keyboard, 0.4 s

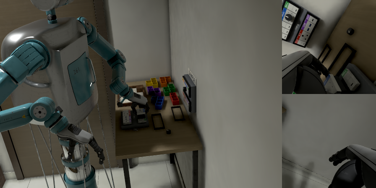R -242 605 796, 0 100 0, 98 0 -21, 96, tips 15 -12 123, 21 106 124, 4 106 125. L -64 769 1380, -2 95 30, -100 0 -8, 25, tips 15 -19 124, 15 -73 125, 6 -45 63. Base. Camera 841, -4 43 90, 100 8 0

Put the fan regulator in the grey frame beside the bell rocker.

L> d1 f17 s2 i2 e1 j1 x16
